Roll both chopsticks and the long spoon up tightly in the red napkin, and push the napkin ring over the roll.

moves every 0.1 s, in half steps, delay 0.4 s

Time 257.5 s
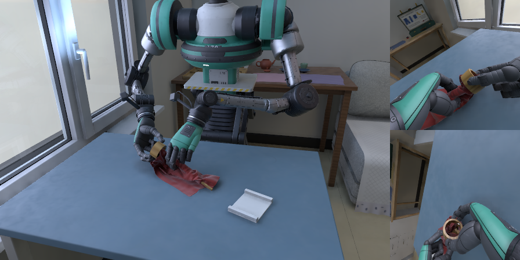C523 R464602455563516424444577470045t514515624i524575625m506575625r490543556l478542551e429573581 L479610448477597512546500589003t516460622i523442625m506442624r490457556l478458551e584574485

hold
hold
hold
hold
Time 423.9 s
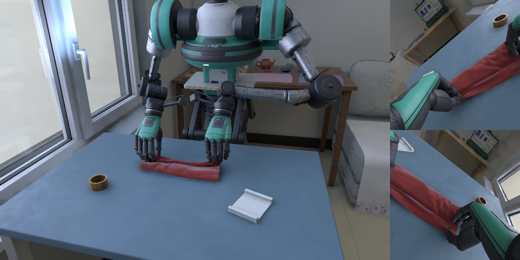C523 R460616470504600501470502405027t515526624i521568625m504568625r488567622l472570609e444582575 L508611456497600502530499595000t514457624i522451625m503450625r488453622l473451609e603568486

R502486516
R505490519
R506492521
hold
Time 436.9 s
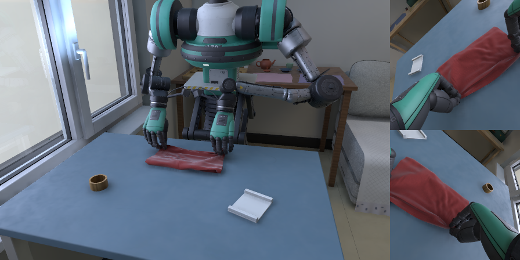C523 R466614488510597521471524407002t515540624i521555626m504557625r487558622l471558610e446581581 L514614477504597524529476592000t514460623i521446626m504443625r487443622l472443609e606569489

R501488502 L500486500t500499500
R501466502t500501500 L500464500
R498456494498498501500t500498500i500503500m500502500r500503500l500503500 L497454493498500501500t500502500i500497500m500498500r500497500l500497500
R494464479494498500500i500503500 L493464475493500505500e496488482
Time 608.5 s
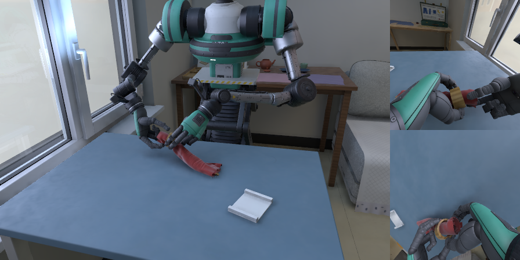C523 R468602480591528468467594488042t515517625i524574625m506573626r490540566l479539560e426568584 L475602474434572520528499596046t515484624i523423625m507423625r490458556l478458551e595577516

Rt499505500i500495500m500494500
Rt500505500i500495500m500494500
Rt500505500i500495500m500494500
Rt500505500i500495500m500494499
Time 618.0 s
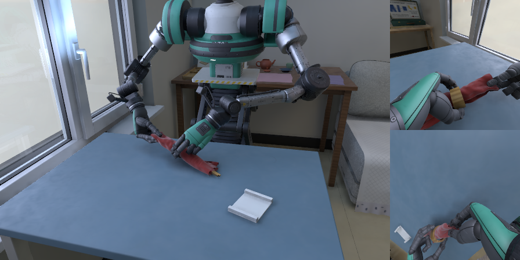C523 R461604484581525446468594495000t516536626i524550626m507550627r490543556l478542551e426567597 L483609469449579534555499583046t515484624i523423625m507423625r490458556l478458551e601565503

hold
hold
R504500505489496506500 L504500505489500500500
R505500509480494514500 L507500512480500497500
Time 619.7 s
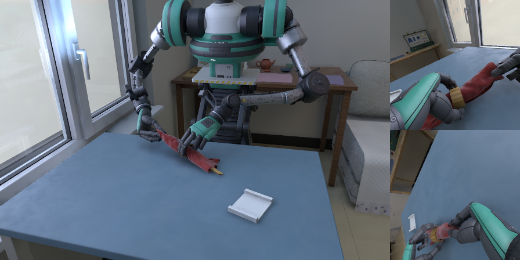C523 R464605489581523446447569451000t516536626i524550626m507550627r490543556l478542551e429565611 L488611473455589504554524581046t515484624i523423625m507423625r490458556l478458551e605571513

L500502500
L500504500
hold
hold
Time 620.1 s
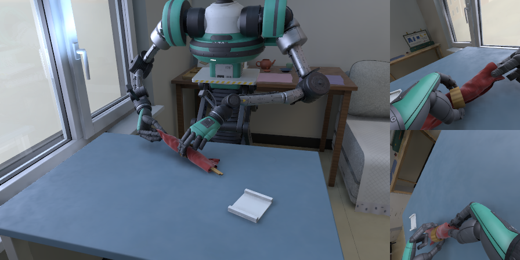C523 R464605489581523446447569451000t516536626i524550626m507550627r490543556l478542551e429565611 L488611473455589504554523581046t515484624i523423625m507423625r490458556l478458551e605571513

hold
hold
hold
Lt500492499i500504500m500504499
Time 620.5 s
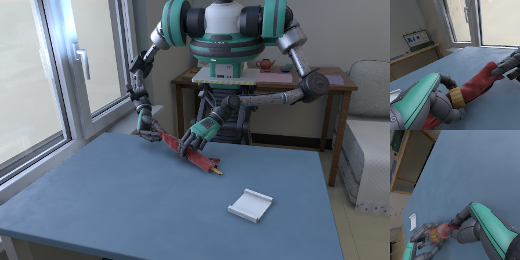C523 R464605489581524446447569451000t516536626i524550626m507550627r490543556l478542551e429565611 L488612473455589504554523581046t515484624i523423625m507423625r490458556l478458551e605572513

Lt500501500i500501500m500501500
Li500499500m500499500
Lt500501500i500498500m500498500
Lt500501500i500497500m500497500
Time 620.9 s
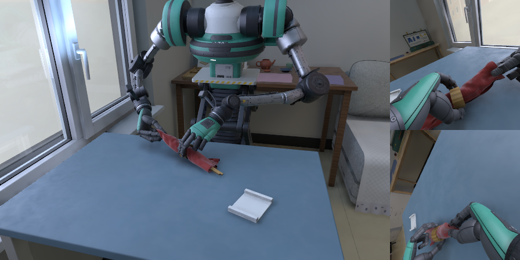C523 R464605489581523446447569451000t516536626i524550626m507550627r490543556l478542551e429565611 L488612473455589504554523581046t515484624i524423625m507423625r490458556l478458551e605572514

Lt500502500i500497500m500497500
Lt500508500i500492500m500492500r500500503l500501501
Lr500501504l500502505
Lt500505500r500503505l500501504
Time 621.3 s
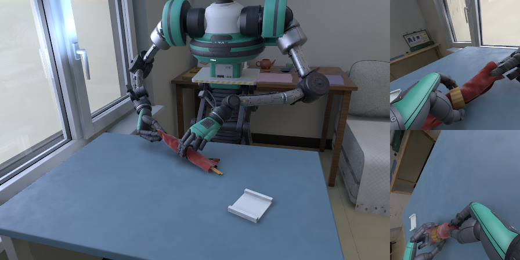C523 R464605489581523446447569451000t516536626i524550626m507550627r490543556l478542551e429565611 L488612473455589504554523581051t515487624i524420625m507421625r490458556l478458551e605572514

Lr500501506l500501503
Ll500500502
Lr500499503
L506490500r500500502l501500502
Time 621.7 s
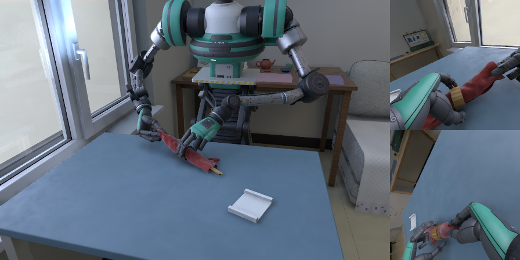C523 R464605489581523446447569451000t516536626i524550626m507550627r490543556l478542551e429565611 L488612473455589504554523581065t515494624i524413625m507413625r490459560l478460555e605572514

L515472499r500500502
L522458496l500500502
L527454492l500500502
L534460483499500496500t500498500i500501500m500501500
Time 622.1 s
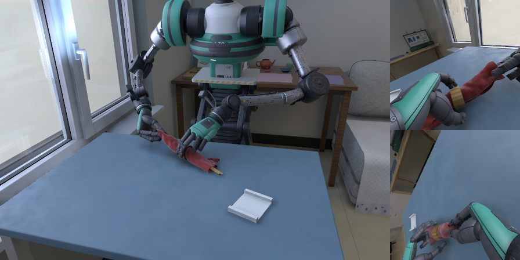C523 R464605489581523446447569451000t516536626i524550626m507550627r490543556l478542551e429565611 L488611473455589504554523581066t515494624i524413625m507413625r490459565l478460557e606571513

L537470473500500487500e522464474
L541480461499500481500e517460466
L547488450498500477500t501493500i500504500m499503500r500500499l501500499
L553492442498498473500t500496500i500505500m500504500r500501500l500501500
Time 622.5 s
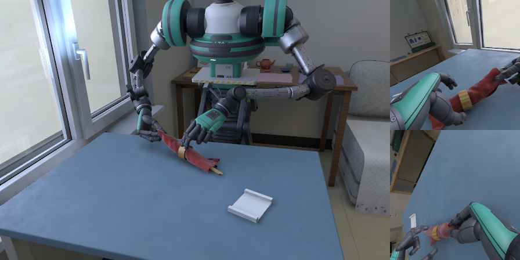C523 R464605489581523446447569451000t516536626i524550626m507550627r490543556l478542551e429565611 L494602471455589504554523581066t515494624i524413625m507413625r490459566l478460559e612567511

L556490438498498473500t500495500i500503500m500503500
L556492438498500473500t500499500i500502500m500502500
L555492441498500473500t500498500
L555492441498498473500t500494500i500504500m500503500r500499498l501499499
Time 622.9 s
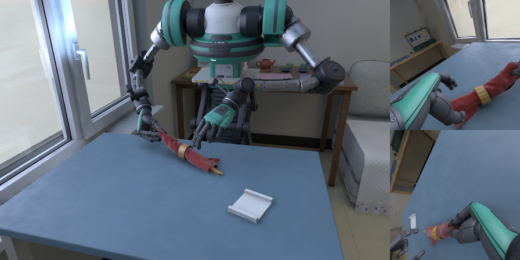C523 R464605489581523446447569451000t516536626i524550626m507550627r490543556l478542551e429565611 L505599460471596502557515581057t515489624i524416625m506416625r490460566l479461559e615559505

L554492439496498474500t500497500i500504500m500505500r500499500l501500500
L542492452497498480500t500496500i500503500m500503500
L520496480t500501500m500502500r500500501l500500501
L505500496501500497500t500497500i500502500m500502500
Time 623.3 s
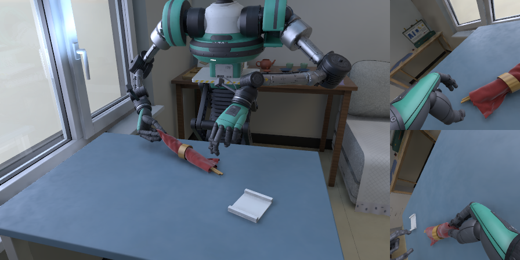C523 R464605489581523446447569451000t516536626i524550626m507550627r490543556l478542551e429565611 L517598447491600501558505581053t515486624i524419625m506418625r490460566l478461559e615552500

Lt500501500i500501500m500501500
L498498501
Lt500502500i500498500
Lt500508501i499491501m499510495
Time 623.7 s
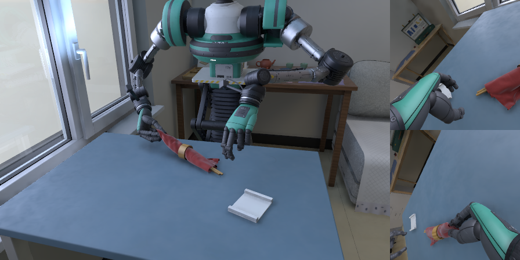C523 R464605489581524446447569451000t516536626i524550626m507550627r490543556l478542551e429565611 L524597441500600500558500582047t515483624i524422625m506422625r490460566l479461560e615550498

Lt500514501i496485501m499526480
Lt500523500i493478500m499532460
Li495481498m500521461
Lt500513498i497490498m500507472
Lt500507498i497495498m501503489
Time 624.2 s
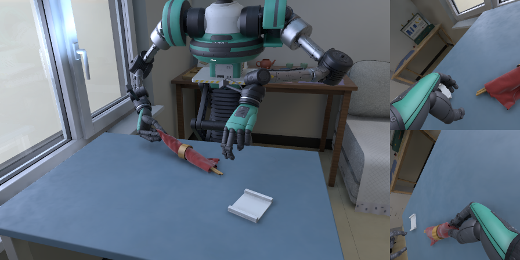C523 R464605489581523446447569451000t516536626i524550626m507550627r490543556l478542551e429565611 L523597441500600500558500582050t515487625i523417626m506428623r490460566l479461560e615550498

Lm501502493
Lm501501496
hold
Lt500490501i500505501
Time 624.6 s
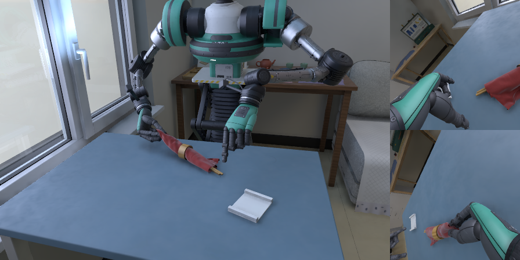C523 R464605489581523446447569451000t516536626i524550626m507550627r490543556l478542551e429565611 L523597441500600500558500582068t515508624i517397625m505455579r490460566l479461560e615550498

Lt500484502i500511502
Lt500484501i500512501
Lt500488500i500513500
Lt500489500i500512500
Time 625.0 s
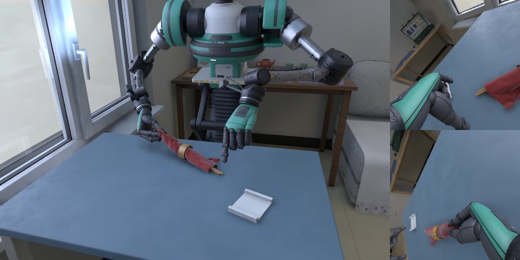C523 R464605489581523446447569451000t516536626i524550626m507550627r490543556l478542551e429565611 L523597441500600500558500582071t515512623i515394624m506456575r490460566l479461560e615550498

Lt500487500i500513500
Lt500486500i500513500
Li500512500
Lt500500499i500503500
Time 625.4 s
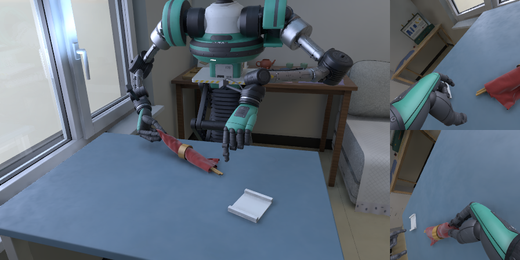C523 R464605489581523446447569451000t516536626i524550626m507550627r490543556l478542551e429565611 L523597441500600500558500582045t515493624i515410625m506456575r490460566l479461560e615550498

Lt501495499i501507499m500500498r500500498l500500498
Lt500499500i500503500m499500500r499500500l501500500
Li500504500l501500500
Lt500494499i500508499m500500498r500500499l500500499
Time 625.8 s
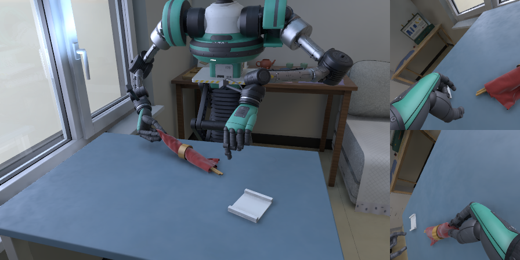C523 R464605489581523446447569451000t516536626i524550626m507550627r490543556l478542551e429565611 L523597441500600500558500582023t515479624i515425625m506456575r490460566l479461560e615550498

Lt500499500i500501500m501500500r500500501l500500501
L493506505t500494499i500505499m500500499r500500499l500500499
L482520509500502500500t499503501i499496501m500500502r500500501l500500501
L473530514500504500500t500503501
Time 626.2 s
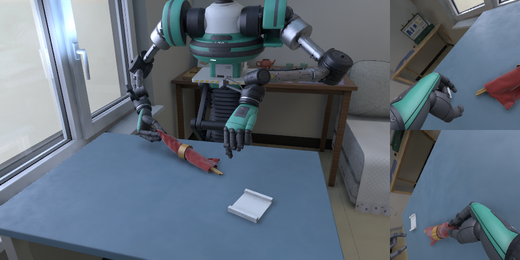C523 R464605489581523446447569451000t516536626i524550626m507550627r490543556l478542551e429565611 L523597441500600500558500582020t515478624i516429625m506456574r490460566l479461559e615550498

L470532516498504501500
L471534515498504501500e480512499
L471532515500504500500
L471530515
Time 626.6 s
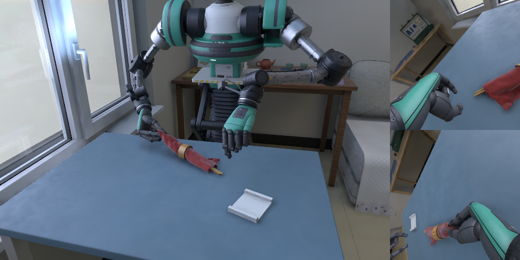C523 R464605489581524446447569451000t516536626i524550626m507550627r490543556l478542551e429565611 L521600442500600500559500581016t515475624i515431625m506457574r490460566l479461559e612552498

L472532517500504500500
L479524512
L489510506
hold
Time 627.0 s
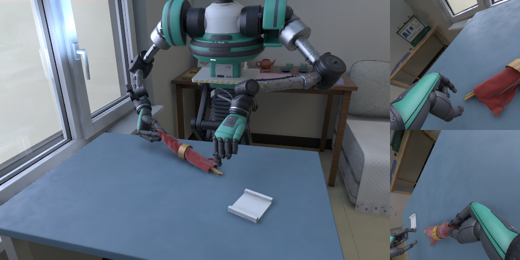C523 R464605489581524446447569451000t516536626i524550626m507550627r490543556l478542551e429565611 L514607445500600500561500579020t515478625i515429626m506457574r490460566l478461559e608555498

L500500500
hold
L499502498t500499500i500501500
L500508496
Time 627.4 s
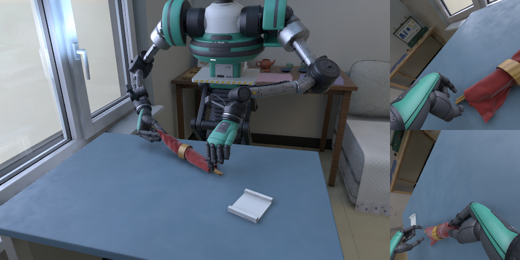C523 R464605489581523446447569451000t516536626i524550626m507550627r490543556l478542551e429565611 L511611447500600500562500578020t515478625i515429626m506457574r490460566l478461559e605557498

L500514496t500498500i500502500
L502516495
L500512496
hold
hold
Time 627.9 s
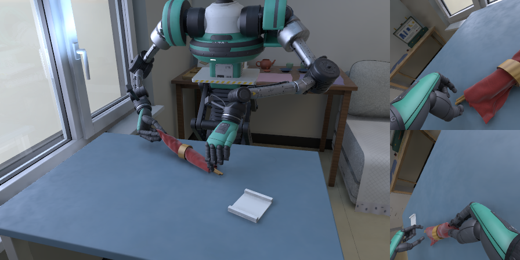C523 R464605489581523446447569451000t516536626i524550626m507550627r490543556l478542551e429565611 L511613447500600500562500578019t515477625i515429626m506457574r490460566l478461560e605558498

hold
L502500499
L502504499
L500506500
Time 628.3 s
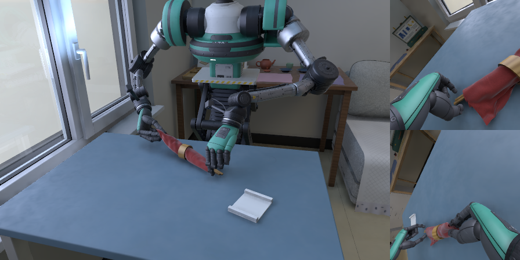C523 R464605489581523446447569451000t516536626i524550626m507550627r490543556l478542551e429565611 L511615446500600500562500578017t515476625i515430626m506457574r490460566l478461559e604558499

L499506503
L501504502
L500504500
L500506500
L500500500
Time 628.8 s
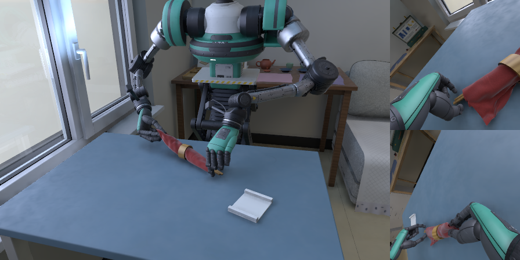C523 R464605489581524446447569451000t516536626i524550626m507550627r490543556l478542551e429565611 L511616446500600500562500578017t515476625i515430626m506457574r490460566l478461560e604558499

hold
L500500500
hold
hold
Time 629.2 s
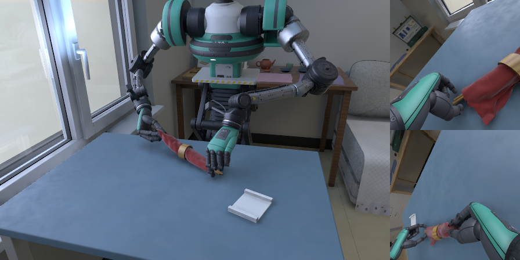C523 R464605489581523446447569451000t516536626i524550626m507550627r490543556l478542551e429565611 L511616446500600500562500578017t515476625i515430626m506457574r490460566l478461559e604559499

hold
Lt500496500i500504500
Lt500494500i500506500
hold
Lt500495500i501507500
Lt500495500i501507500
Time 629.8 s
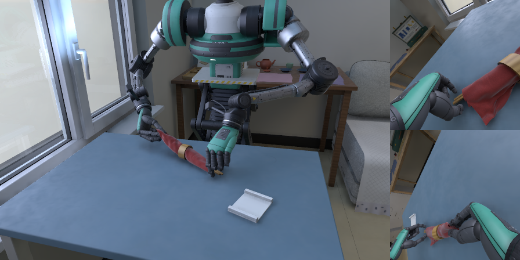C523 R464605489581523446447569451000t516536626i524550626m507550627r490543556l478542551e429565611 L511616446500600500562500578017t515476625i515430626m506457574r490460566l478461560e604559499

Lt500495500i501507500
Lt500495500i501507500
Lt499495500i500507500
Lt499498499i500505499
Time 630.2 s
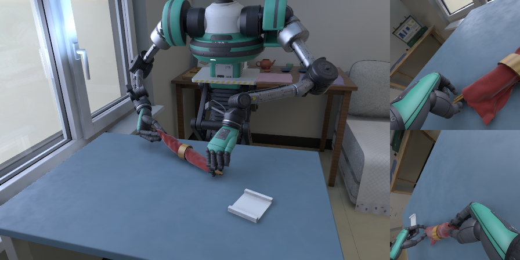C523 R464605489581523446447569451000t516536626i524550626m507550627r490543556l478542551e429565611 L511616446500600500562500578008t515469625i515437626m506457574r490460566l478461560e604559499

Lt500494498i501507497m500500499r500500499l500500499
Lt501492497i502509496m500500497r500500497l501500497
Lt501488497i501509497
Lt501488497i501511497m500500497r500500497
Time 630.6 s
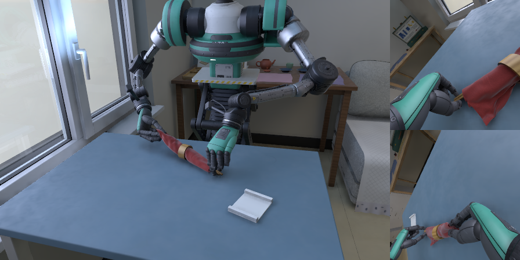C523 R464605489581523446447569451000t516536626i524550626m507550627r490543556l478542551e429565611 L511616446500600500562500578001t515466625i516442627m506456574r490460566l478461559e604558499

Lm500500497r500500497l501500498
Lt501489497m500500497l500500498
L500500500m500500497r500500497l500500498
Lm500500497r500500497l500499498
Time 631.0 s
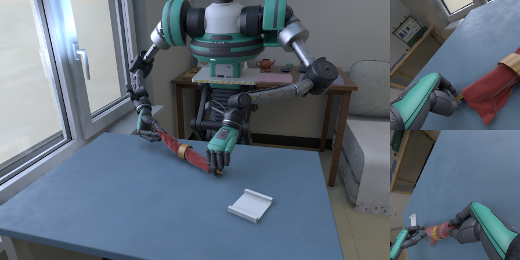C523 R464605489581523446447569451000t516536626i524550626m507550627r490543556l478542551e429565611 L511616446500600500562500578000t515465625i516443626m506456572r490460563l479461557e604558499

L500494500m500500497r500499498
L500488500m500500497r500499498l500499498
L500484500m500499498r500499499l500499499
L500484500r500499499l500499499
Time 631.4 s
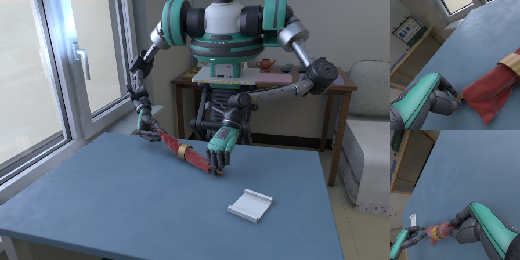C523 R464605489581523446447569451000t516536626i524550626m507550627r490543556l478542551e429565611 L511616446500600500562500578000t515465625i516443627m506456568r490460560l479461555e604558499

L499484498r500499499
L499484498r499499499
L500486500t502489497
L501488502
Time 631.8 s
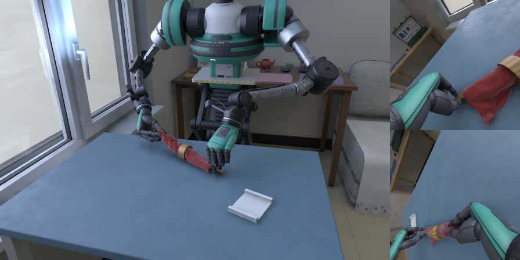C523 R464605489581523446447569451000t516536626i524550626m507550627r490543556l478542551e429565611 L511614446500600500562500578001t515465625i516443627m506456565r490459558l478459553e605558498

Lr500499500
L500496500
Lt501489497
L500500500
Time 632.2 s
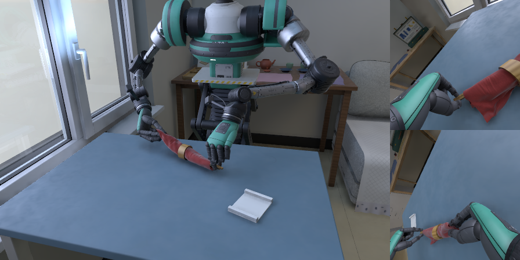C523 R464605489581523446447569451000t516536626i524550626m507550627r490543556l478542551e429565611 L511610446500600500562500578001t515465625i516443627m506455565r490458557l478459552e605557498

Li502511496
hold
hold
Li502510497
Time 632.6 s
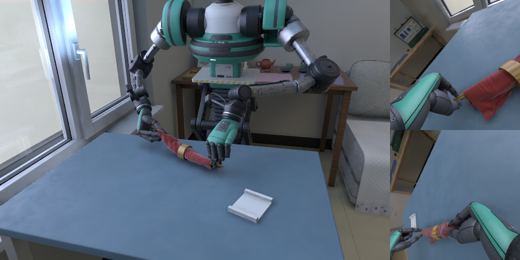C523 R464605489581523446447569451000t516536626i524550626m507550627r490543556l478542551e429565611 L511610446500600500562500578001t515465625i516443627m506455565r490457558l478459552e605557498

hold
L504496505500496500500
L509490512500492500500
L515488516500488500500i501511496
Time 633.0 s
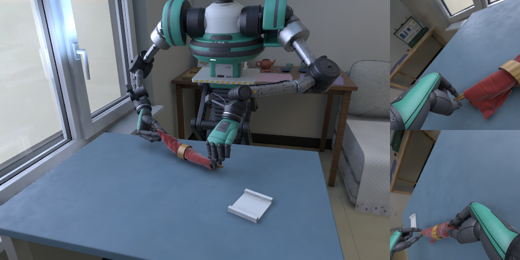C523 R464605489581523446447569451000t516536626i524550626m507550627r490543556l478542551e429565611 L511610446500600500562500578001t515465625i516444626m506455565r490457558l478459552e605557498

L516490520500486500500
L517494523499484498500
L516496526500482500500t502489497i502511497
L516500526500482500500
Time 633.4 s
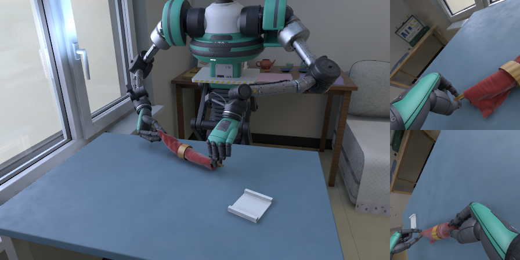C523 R464605489581523446447569451000t516536626i524550625m507550627r490543556l478542551e429565611 L512609448500600500559500581001t515465625i516443627m506455565r490457558l478459552e607557499

L515504524500484500500
L511502517500488500500
hold
hold
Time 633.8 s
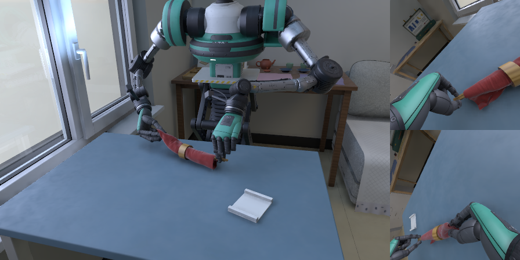C523 R464605489581523446447569451000t516536626i524550625m507550627r490543556l478542551e429565611 L515608453499600500548501588001t515465625i516443627m506455565r490457558l478459552e610559502

hold
L501502502
R501502502504500499500 L503506507500496500500
R499504503507502495500 L505512513500492500500
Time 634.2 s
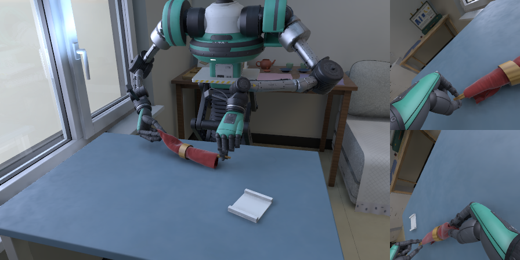C523 R464605489581523446447569451000t516536626i524550625m507550627r490543556l478542551e429565611 L517608456500600500542500591001t516465625i516443627m506455565r490457558l478459552e611559503

R499504503507502495500 L505518513500492500500
R499502503507502495500 L505520513500494500500t501490497
R499502503507502495500 L506518511500494500500
R499504503507502495500 L505516507
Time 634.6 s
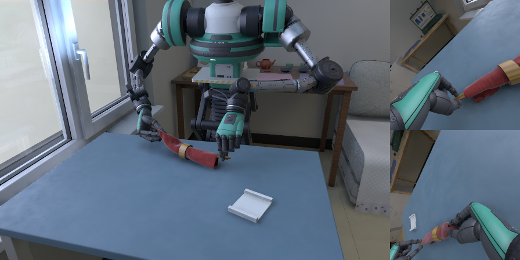C523 R464605489581524446447570452000t516536626i524550625m507550627r490543556l478542551e429565611 L518609457500600500540500592001t516465625i516443627m506455565r490457558l478459552e611560504

R499504503509502495500 L501516504500498500500
R499504503507502495500 L500514500
hold
R501500502502500499500
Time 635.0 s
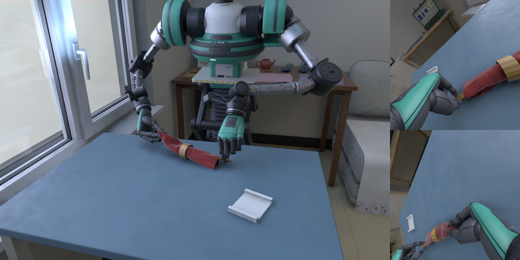C523 R464606490581523446449575457000t516536626i524550625m507550627r490543556l478542551e429565611 L519613459500600500536500593001t516465625i516443627m506455565r490457558l478459552e611562505

hold
hold
R500500500 L496500501
L495498504t502490497
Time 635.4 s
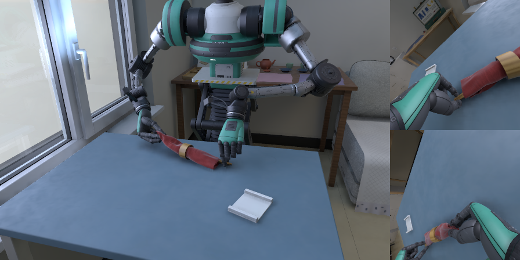C523 R463607490581523446451577460000t516536626i524550625m507550627r490543556l478542551e429565611 L519616459500600500535500594001t516465625i516443627m506455565r490457558l478459552e611562506

L493498505
L493498505e493498494
L493498503
L493498503
